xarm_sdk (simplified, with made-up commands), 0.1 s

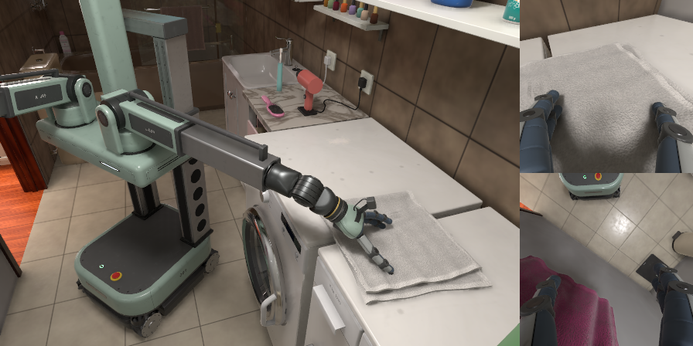R 664 84 927, 0 0 -100, 0 100 0, 126, tips 0 -75 146, 12 74 147, -12 74 147. L 20 1040 871, -33 76 -56, 93 36 -7, 126, tips 0 75 146, 12 -74 146, -12 -72 147. Camera 695 1103 1497, -69 -44 -57, -54 84 1
right.set_servo_cartesian([663.8, 84.2, 927.4, -179.9, 0.0, 180.0])
right.set_gripper_position(850)
right.move_thumb(0.0, -74.9, 145.6)
right.move_index(11.5, 73.6, 146.7)
right.move_middle(-11.5, 73.6, 146.7)
left.set_servo_cartesian([19.5, 1039.9, 871.5, -172.9, -55.9, 105.0])
left.set_gripper_position(850)
left.move_thumb(0.0, 74.7, 145.7)
left.move_index(11.5, -73.9, 146.5)
left.move_middle(-11.5, -72.0, 147.0)

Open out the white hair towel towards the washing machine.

right.set_servo_cartesian([663.7, 84.5, 927.4, -179.9, 0.0, 180.0])
left.set_servo_cartesian([43.3, 1051.3, 868.4, -169.3, -64.4, 104.9])
left.move_thumb(0.0, 75.2, 145.5)
left.move_index(11.5, -74.3, 147.0)
left.move_middle(-11.5, -72.0, 148.0)
